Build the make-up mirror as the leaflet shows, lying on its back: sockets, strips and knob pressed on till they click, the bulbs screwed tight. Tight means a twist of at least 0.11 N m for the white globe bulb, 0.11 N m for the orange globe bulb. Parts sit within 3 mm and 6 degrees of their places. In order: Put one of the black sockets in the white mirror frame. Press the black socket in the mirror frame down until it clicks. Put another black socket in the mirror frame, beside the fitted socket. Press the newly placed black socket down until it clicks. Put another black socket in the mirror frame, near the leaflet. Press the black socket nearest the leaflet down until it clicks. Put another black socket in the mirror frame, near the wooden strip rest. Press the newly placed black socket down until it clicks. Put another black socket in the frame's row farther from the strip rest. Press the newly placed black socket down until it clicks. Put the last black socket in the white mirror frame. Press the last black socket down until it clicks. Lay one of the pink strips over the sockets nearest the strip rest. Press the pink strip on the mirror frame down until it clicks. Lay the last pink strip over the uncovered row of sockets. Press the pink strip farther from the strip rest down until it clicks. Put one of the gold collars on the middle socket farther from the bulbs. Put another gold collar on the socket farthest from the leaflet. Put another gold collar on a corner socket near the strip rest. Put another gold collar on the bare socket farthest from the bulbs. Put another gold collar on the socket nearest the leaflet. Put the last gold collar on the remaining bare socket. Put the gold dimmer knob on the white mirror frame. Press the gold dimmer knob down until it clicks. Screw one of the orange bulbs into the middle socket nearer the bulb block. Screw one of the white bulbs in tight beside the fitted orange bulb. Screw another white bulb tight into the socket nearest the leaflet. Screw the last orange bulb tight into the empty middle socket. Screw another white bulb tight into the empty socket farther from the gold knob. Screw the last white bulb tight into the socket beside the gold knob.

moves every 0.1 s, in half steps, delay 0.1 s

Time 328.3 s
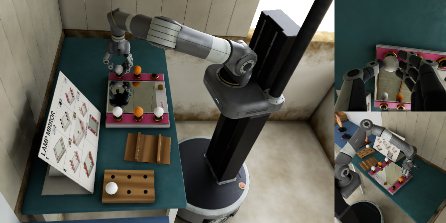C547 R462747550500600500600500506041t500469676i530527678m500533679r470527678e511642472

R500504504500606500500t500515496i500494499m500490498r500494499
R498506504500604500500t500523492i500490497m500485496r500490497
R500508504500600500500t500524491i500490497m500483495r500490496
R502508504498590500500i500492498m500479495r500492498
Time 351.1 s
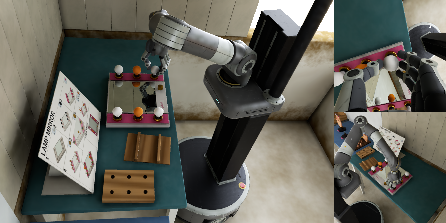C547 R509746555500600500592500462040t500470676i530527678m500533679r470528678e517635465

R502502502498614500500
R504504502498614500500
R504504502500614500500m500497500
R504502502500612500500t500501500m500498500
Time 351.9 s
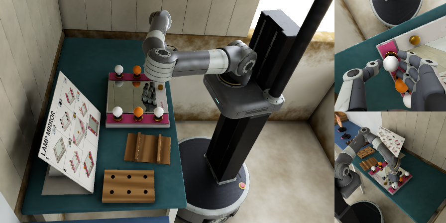C547 R510746555500600500463500407043t500468676i530528678m500534679r470529678e510664457

Rt500496500i500504500r500504500
Ri500504500m500501500r500503500
R500500498i500503500m500498500r500502500
R500500498500470500500m500497499
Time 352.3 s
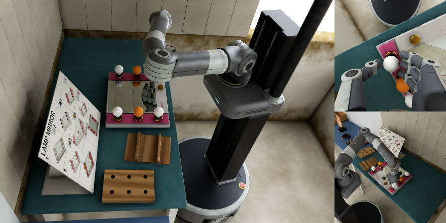C547 R510746555500600500463500407050t500464676i530533678m500537679r470533678e510664457

R498500500500424500500
R498500500500396500500i500501500
R498500500500388498500
R498500500500388498500e513438516
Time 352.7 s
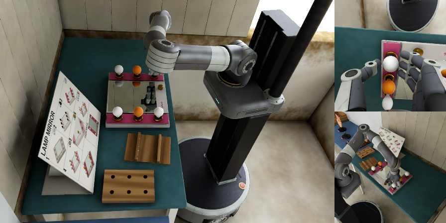C547 R510746555500600500522500402048t500464676i530534678m500535678r470534678e512655459

R498500498500388500500
R498498498500388502500
R498498498500388500500
R500500498502388500500
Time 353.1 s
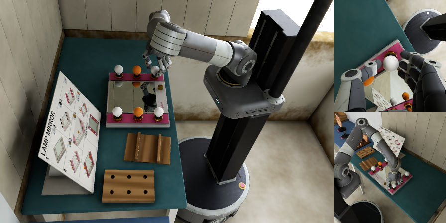C547 R510746555500600499589500454048t500464676i530535678m500534678r470534678e515640464

R500500498500388500500
R500498498500388500500
R500498498500388500500
R502500496500390500500e529446537
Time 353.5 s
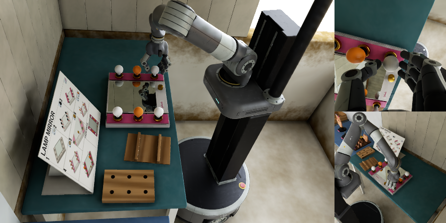C547 R509746555500600500592500539048t500464676i530535678m500534678r470534678e521625472

R502500498500390500500
R502500498500388500500
R502498500500388500500
R504498500500388500500
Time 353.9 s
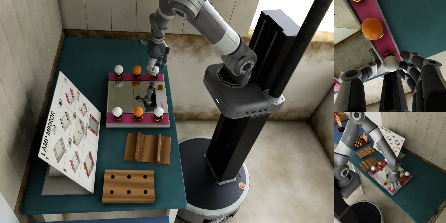C547 R510746554500600500530500596048t500464676i530535678m500535678r470534678e528613482

R502500500500388500500
R502500500500390500500
R502500500500390500500e530472545
R502500502500388500500
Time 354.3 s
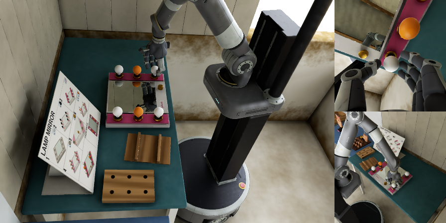C547 R510746554500600500446500584048t500464676i530535678m500535678r470534678e536603494

R502500502500388500500
R502498502500388500500
R500498502500390500500
R500500502500390498500
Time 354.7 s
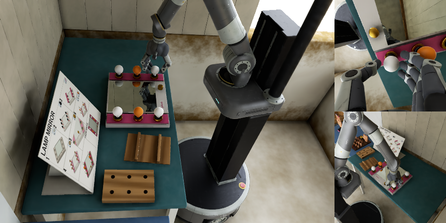C547 R511746555499600500401499512048t500464676i530535678m500535678r470534678e543598504

R500500504500388498500e517492531
R500500502500388500500
R500500502500388500500
R498500502500390500500
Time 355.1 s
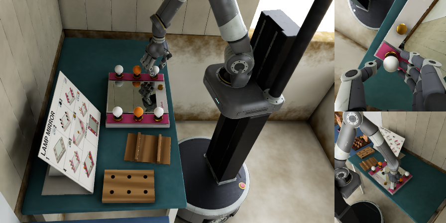C547 R511746555500600500427500432048t500464676i530535678m500535678r470534678e548596512

R498500502498390500500t500501500i500499500m500501500r500499500
R498500500500388500500t500506500i500495500m500501500r500495500
R498500500500390500500e513498522
R498500498500418500500i500495500r500496500
